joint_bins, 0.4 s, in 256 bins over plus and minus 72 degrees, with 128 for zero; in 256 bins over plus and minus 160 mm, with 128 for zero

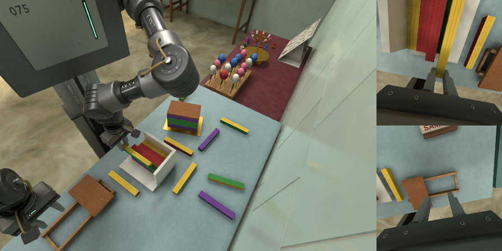R joints 95 43 -124 129 -63 -16 -22, 380 -291 156, 0 0 -100, 22 -98 0, 42. L joints 80 -14 -121 116 -68 -21 51, 267 -6 90, 0 0 -100, 22 -98 0, 18. Torso joints 917. Base. Camera 708 -108 741, -41 45 -79, 69 72 5

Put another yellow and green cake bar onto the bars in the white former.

128 128 128 128 128 128 128 97 124 130 125 124 130 125 123 34 128 128 128 128
